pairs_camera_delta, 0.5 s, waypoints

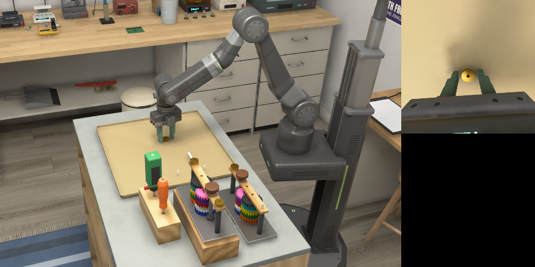R -132 16 1919, -3 84 54, 85 -27 46, 40. Base. Camera 1084, 3 -84 -55

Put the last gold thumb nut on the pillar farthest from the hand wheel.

position x=+0 y=-1 z=+0 grip=-40 | base forward=+0 left=+0 turn_left=+0.0
